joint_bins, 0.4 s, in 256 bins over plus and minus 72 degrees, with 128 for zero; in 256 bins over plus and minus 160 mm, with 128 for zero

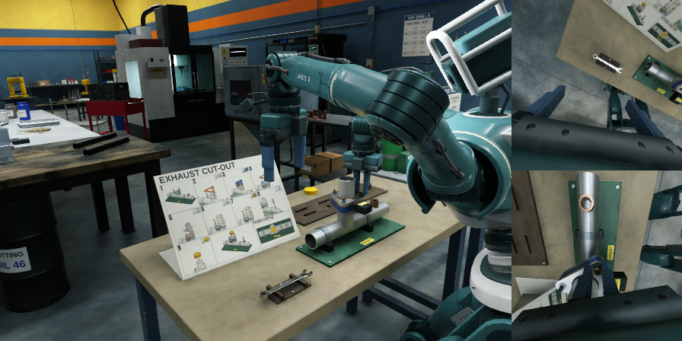R joints 108 28 -101 119 -77 80 -1, 347 -61 154, 0 1 -100, -100 1 0, 17. L joints -5 121 26 106 126 -98 27, 352 371 335, 0 0 -100, 0 -100 0, 110. Torso joints 377. Base. Camera -58 1002 554, 59 -76 -28, -80 -60 -4

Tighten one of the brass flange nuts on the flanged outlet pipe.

133 127 123 129 131 123 203 24 128 128 128 128 128 128 128 255 128 128 128 128
